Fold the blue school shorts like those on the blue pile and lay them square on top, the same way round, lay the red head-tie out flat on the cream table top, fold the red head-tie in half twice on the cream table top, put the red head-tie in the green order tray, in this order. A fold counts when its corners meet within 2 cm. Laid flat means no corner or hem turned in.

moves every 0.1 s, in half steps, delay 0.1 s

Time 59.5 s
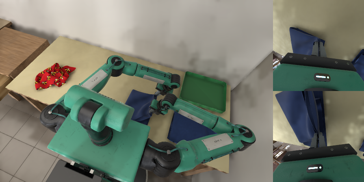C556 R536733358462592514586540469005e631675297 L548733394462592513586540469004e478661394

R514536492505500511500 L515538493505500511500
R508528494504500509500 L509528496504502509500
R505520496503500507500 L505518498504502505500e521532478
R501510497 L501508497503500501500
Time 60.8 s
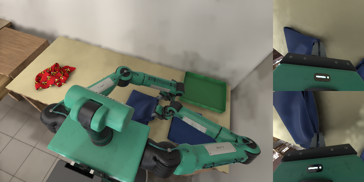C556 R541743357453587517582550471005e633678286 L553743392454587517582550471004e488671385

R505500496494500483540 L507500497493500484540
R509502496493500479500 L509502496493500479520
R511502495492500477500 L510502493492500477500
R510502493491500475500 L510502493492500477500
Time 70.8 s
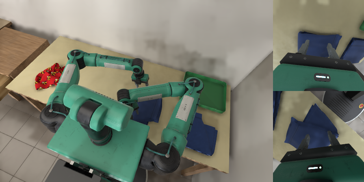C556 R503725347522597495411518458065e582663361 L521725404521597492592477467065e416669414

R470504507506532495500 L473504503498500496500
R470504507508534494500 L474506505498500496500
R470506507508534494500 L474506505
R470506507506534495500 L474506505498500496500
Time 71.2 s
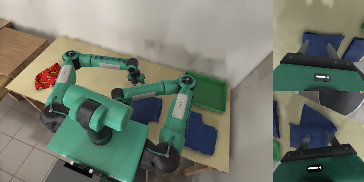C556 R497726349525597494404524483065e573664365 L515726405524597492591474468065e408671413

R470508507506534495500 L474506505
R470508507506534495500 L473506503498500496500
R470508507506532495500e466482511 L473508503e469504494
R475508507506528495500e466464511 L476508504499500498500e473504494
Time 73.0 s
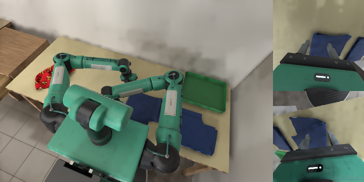C556 R484730353529595490410531532065e558660370 L504730408529595490590470468065e395673411

R505522502501500502500 L507522490501500502500
R506528504 L508530488
R508532503502500504500 L506532489502500504500
R507534501 L507532490
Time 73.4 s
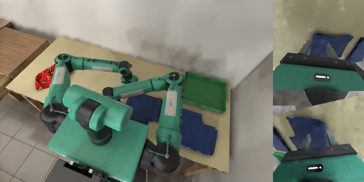C556 R485734354528596490410530532058e559663370 L505734406528595490590470468058e396675411

R505532498 L506532493
R505532496501502502500 L504532494
R503530497 L505528496
R503526497 L505524496501502502500
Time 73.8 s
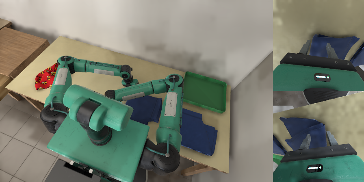C556 R486742355526596490410528533058e561668369 L506742405527596491590472468058e398679411

R503518497 L503520497
R501512497 L501512497500500500500
R501506497 L499506498
hold
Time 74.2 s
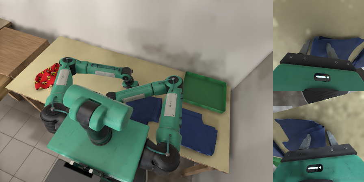C556 R487747355526596490410528533058e561670369 L507747405526596491590472467058e400682410

hold
hold
R502500499
R502502499 L504502498
R503504497 L504504498
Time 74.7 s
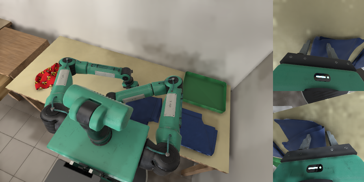C556 R487747355526596491410528533058e561671369 L506747405526596491590472467058e399682410

R503504497 L503506497
R503504497 L503506497
R503506497 L503508497
hold
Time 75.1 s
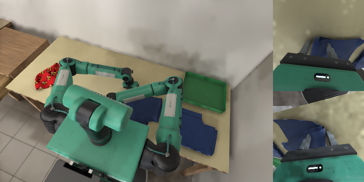C556 R487748354526596491410527533058e561671369 L507748405526596491590472467058e400682410

L503506497
hold
hold
R505504498499498498492 L505506496499500498492
R511506495 L510508493
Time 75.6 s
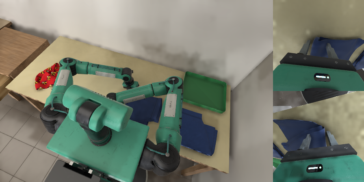C556 R487748354525596491409527533058e561671369 L507748405526596491591473467058e400682410

R516506493499500498492 L516508491
R518506492499500498492 L518504492501500497492
R518504492 L520504491
R518504492499500498492 L518504492499500498492
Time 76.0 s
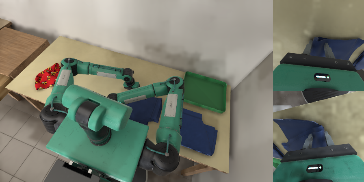C556 R489749354525596491409527532042e563671368 L509749404525596491591473467043e402683411

R515502493 L514504492
R508500494499500498492 L506500495499500498492
hold
R501500497499500498492 L502500499501500497492
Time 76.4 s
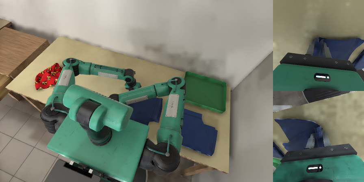C556 R491749353526596491409527532028e565671367 L511749403526596491590473467028e404683411

R501502497 L504502498
R501504497500500500492 L501502497500500500492
L501504497
R501504497501500502494 L502504499500500500494
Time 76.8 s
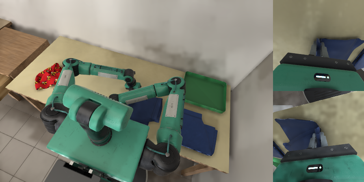C556 R491749353526596491410528532015e565671368 L511749403526596491590472467014e404684411

L502504499
R503504497498500501496 L499506498501498502496
hold
hold
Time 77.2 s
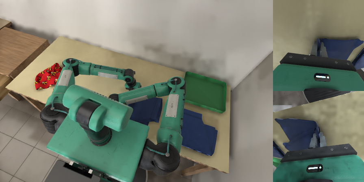C556 R491749353526596491409528532010e565671368 L511749403527596491590472467009e404684411

hold
R501506497500502500496 L499506498501500502497
R503504497 L501504497501500502497
R508492494502500504500 L505492496502500504500
R512474492502500505500 L511474495501500506497
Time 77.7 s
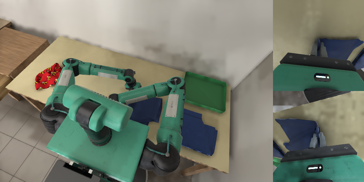C556 R491748353526596491410528533009e565671368 L511749403527596491590472468009e404684411

R520454491501500508497 L518452492501500508497
R526438489502500510497 L526436490505500511497
R529432487503500512500 L530430489505500511497
R531434486503500512500 L532430488503500512497
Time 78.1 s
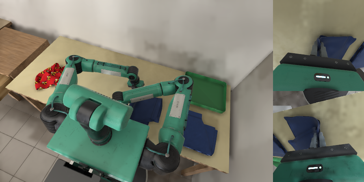C556 R496738351520598493408521533007e572665365 L516738401520598493592479467009e410678412

R534436487503500507500 L532434488502500510497
R535436486502500505500 L535436486503500507497e550456504
R538440483501500506500 L539440485502500505497
R544442480500500504500 L545440482502500505500
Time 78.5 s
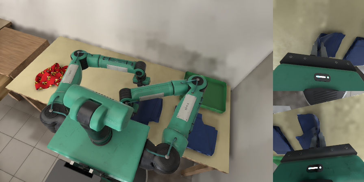C556 R503724349514599495407514533007e585657359 L523724399514599495593485466009e421669414

R546442481502500504500 L547442483502500505500
R545442482502502505500 L546442481502500505500
R543442483501500506500 L543442483502500505500
R539442485500500504500 L539440485502500505497
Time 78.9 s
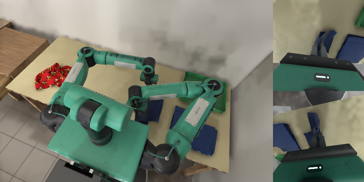C556 R514712345509600497407510534007e598650350 L533712395510599496594490466009e434661413

R533440485502500504500e545464449 L534436487502500505500
R527436488502500504500 L528434490
R520434491501500506500 L520434491502498504500e535458486
R516432493501500506500 L516432493502500505500e535456484
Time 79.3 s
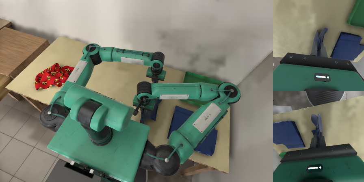C556 R521698342506600498406506534007e608642338 L541698392506600497594493466009e444653410

R515428493502500504500 L515428493502500505500e532456483
R512428492502500504500 L513428494502500505500e528458483
R506434495500500504500 L508434494502500505500e528464483
R503440497500500504500 L505440496502500504500e518466486
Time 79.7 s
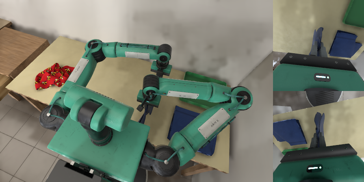C556 R524685341502600499406502534007e613636329 L544685391502600499594498466009e451643407

R501456497502500504500 L502454499502500504500
R499470498 L498468501
R497482499 L497482499
hold
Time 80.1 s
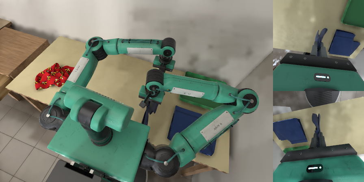C556 R525675341500600500406500534007e615632325 L545675391499600500594500466009e454637404

R497498497 L497498499
hold
hold
hold
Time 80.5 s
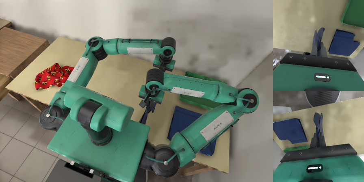C556 R525675341500600500406500534007e615631325 L545675391499600500594500466009e454637404

L496498500
L494498501
hold
hold
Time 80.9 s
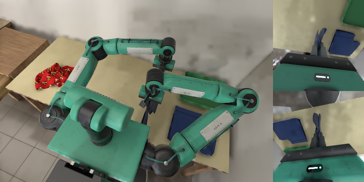C556 R525675341500600500406500534007e615631325 L545675391499600500594500466009e454637404

hold
hold
hold
hold
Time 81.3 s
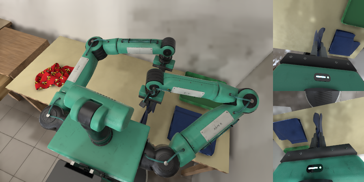C556 R525675341500600500406500534007e615631325 L545675391499600500594500466009e454637404

hold
hold
hold
hold
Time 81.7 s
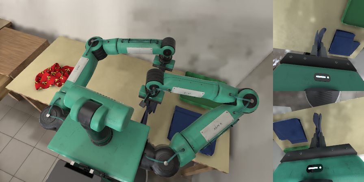C556 R525675341500600500406500534007e615631325 L545675391499600500594500466009e454637404

hold
hold
hold
hold
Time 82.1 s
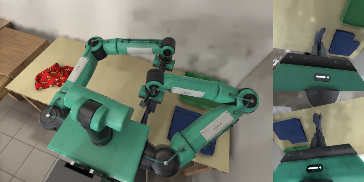C556 R525675341500600500406500534007e615631325 L545675391499600500594500466009e454637404

hold
hold
hold
hold
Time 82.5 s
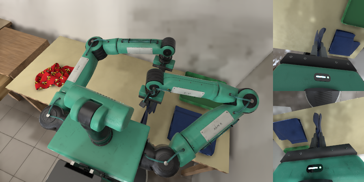C556 R525675341500600500406500534007e615631325 L545675391499600500594500466009e454637404

hold
hold
hold
hold
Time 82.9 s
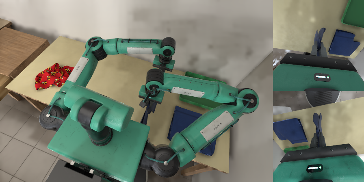C556 R525675341500600500406500534007e615631325 L545675391499600500594500466009e454637404

hold
hold
hold
hold
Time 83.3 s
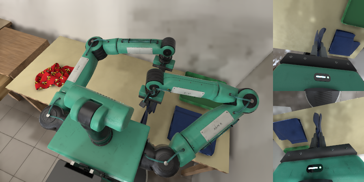C556 R525675341500600500406500534007e615631325 L545675391499600500594500466009e454637404

hold
hold
hold
hold
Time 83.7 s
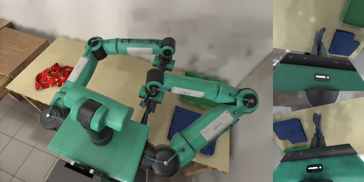C556 R525675341500600500406500534007e615631325 L545675391499600500594500466009e454637404

hold
hold
hold
hold
hold
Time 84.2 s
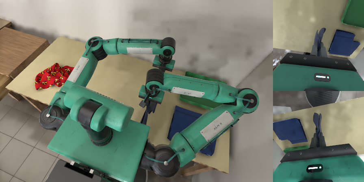C556 R525675341500600500406500534007e615631325 L545675391499600500594500466009e454637404

hold
hold
R496498500 L496496500
R494498501 L494496501 B500500498
R493498503 L491496504500498500500 B499500496
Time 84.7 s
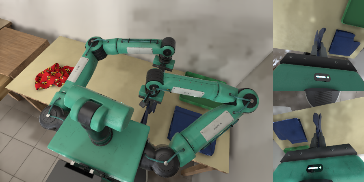C556 R525675341500600500406500534007e615631325 L544675391499600500594500466009e454637404

R493498503500498500500 L487498506500496500500 B499500495
R491498504500496500500 L484498507 B499499493
R488498508500496500500 L481498511502496499500 B499499490
R487498510499496503500 L480498514500496500500 B499499489
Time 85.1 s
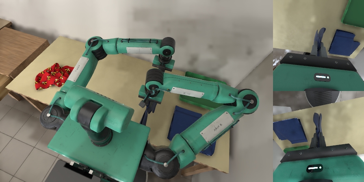C556 R525675341500600500406500534007e615631324 L544675391500600500594500466009e454638405

R485498511501494502500 L476498516500494500500 B498500487
R484498512500494500500 L473498518501494502500 B498500485
R480498514500494500500 L469496518501494502500 B498499484
R481498516500494500500 L468496521500492500500 B498499483
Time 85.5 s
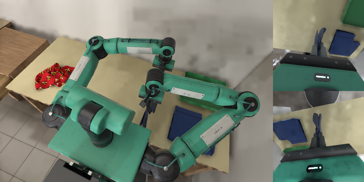C556 R525675341500600500406500534007e614632321 L544675391499600500594501466009e454638407

R481498519500492500500 L469498523500492500500 B497499481
R478498519500492500500 L466498525500492500500e467498511 B497499479
R476498518500492500500 L464498525500492500500 B497499479
R477498520500492500500 L461496525500492500500 B497499478
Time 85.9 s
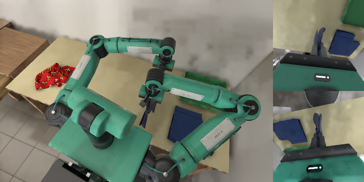C556 R525675341500600500406500534007e613632317 L544675391500600500594500466009e455638409

R476498522500492500500 L461498529500490500500 B497499478
R478498521501490502500 L462498529500490500500 B497499477
R477498523501490502500 L459498529501490502500 B497499476
R476498521500490500500 L459496528501490502500 B497499476
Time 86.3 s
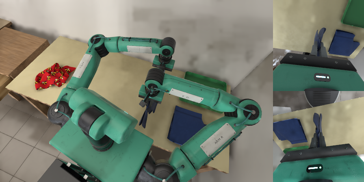C556 R525675341499600500406499534007e612632312 L544675392500600500594500466009e455639412

R476498522500490500500 L458496527500492500500e459500512 B497499476
R475498523500490500500 L459498528500492500500e458498511 B496499476
R476498521500492500500 L459498529501490502500 B496499476
R477498519501492502500 L461496528500490500497 B497499476
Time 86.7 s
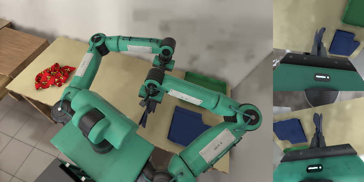C556 R525675341500600499406500534007e609632307 L544675391500600500594500466009e456639414

R478498521501492502500 L462496526500490500500 B497499477
R480498523500490500500 L464498529501492502500 B497498478
R478498520501490499500 L465498526501492501500 B497499479
R480498516501492499500 L467498523500492500500 B497499480
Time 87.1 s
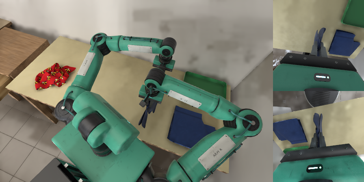C556 R525675341499600499406500534007e607632301 L545675391500600500594500466009e457640416

R480498516500494500500 L467498520500492500500 B498499481
R484498515501494501500 L470496521500492500500 B498499482
R486498514501494501500 L475498520500494500500e475498506 B498499483
R486498512500494500500 L476498516501494501500 B498499485
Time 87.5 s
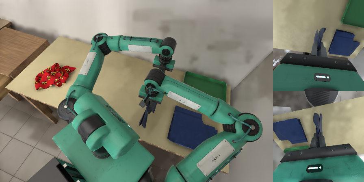C556 R526675341500600500406500535007e605632297 L545675391500600500594500466009e458642418

R486498509500494500500 L476496513501494501500 B498500487
R489498509 L481496512500496500500 B498500488
R489498509500496500500 L484496512500496500500 B499499490
R492498506 L488498508 B499499492
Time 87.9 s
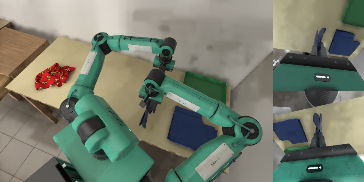C556 R525675341500600500406500535007e604632294 L545675391500600500594500466009e459641419

R496498502 L492498503 B499500494
R497498500502498501500 L493498502500498500500 B499500496
hold
hold
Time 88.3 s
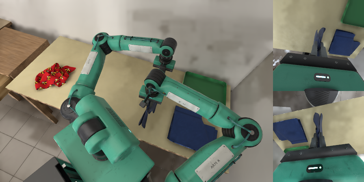C556 R526675341500600500406500534007e603632292 L545675391500600500594500466009e459642420

L500496497
hold
hold
hold
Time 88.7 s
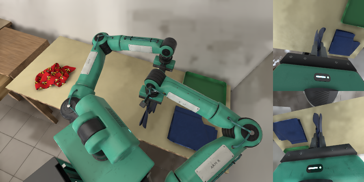C556 R526675341500600500406500534007e603632292 L545675391500600500594500466009e459642420

hold
L500498497
hold
hold
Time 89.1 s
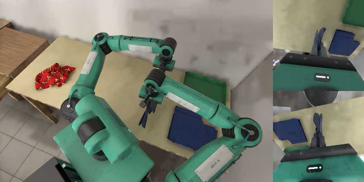C556 R526675341500600500406500534007e603632292 L545675391500600500594500466009e459642420

hold
hold
hold
R517498496500494500500 L504496498500494500500
R534496494500486500500 L512494502500486500500
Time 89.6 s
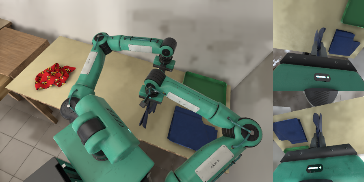C556 R526675341500600500406500534007e603632292 L545675391500600500594500466009e459642420

R556494493500480500500 L520494504500480500500
R570494491500476500500 L526492504502476501500
R577494492500472500500e535514446 L527492502502472501500
R576494494500470500500e529494441 L526494501500472500500
